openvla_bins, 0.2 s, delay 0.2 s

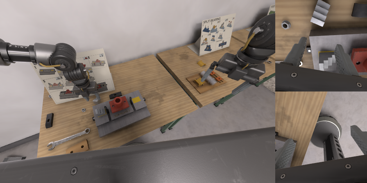R 337 -28 414, 0 56 83, 84 46 -31, 110. L -271 42 607, 3 61 79, 99 -12 5, 56. Base. Camera 641, 0 -56 -83

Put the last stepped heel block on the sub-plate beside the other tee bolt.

128 128 128 128 128 128 255 125 128 139 132 132 137 129 128 128 128
